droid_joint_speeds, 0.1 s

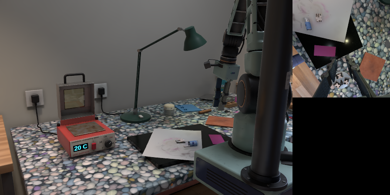R joints 36 9 -1 123 10 41 -120, 373 -225 904, 17 1 -99, 95 -25 16, 30. Torso joints 262. Base. Camera -356 594 1176, 83 -51 -22, -53 -85 0

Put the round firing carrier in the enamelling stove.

[0.29, 0.30, -0.21, -0.45, -0.10, 0.37, -0.29, 0.78, 0.000, 0.000, 0.000, 0.00]
